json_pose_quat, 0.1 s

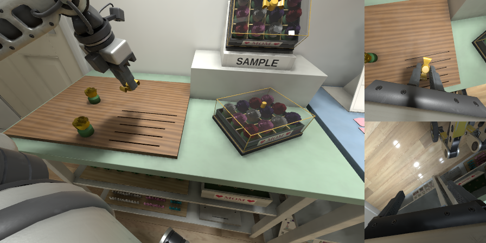R 220 -360 93, 0 0 -100, 0 100 0, 110. L 349 370 144, 34 0 -94, 0 -100 0, 21. Base. Head 32 42. Camera 110 44 343, 62 39 -68, 53 -85 0
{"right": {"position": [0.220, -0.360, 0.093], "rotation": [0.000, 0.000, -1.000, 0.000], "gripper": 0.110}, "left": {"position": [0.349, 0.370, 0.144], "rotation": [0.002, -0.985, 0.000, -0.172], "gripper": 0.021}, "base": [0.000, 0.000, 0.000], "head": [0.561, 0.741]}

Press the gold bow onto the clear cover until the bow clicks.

{"right": {"position": [0.221, -0.360, 0.093]}, "left": {"position": [0.376, 0.324, 0.145], "rotation": [-0.008, -0.983, 0.056, -0.172], "gripper": 0.000}}
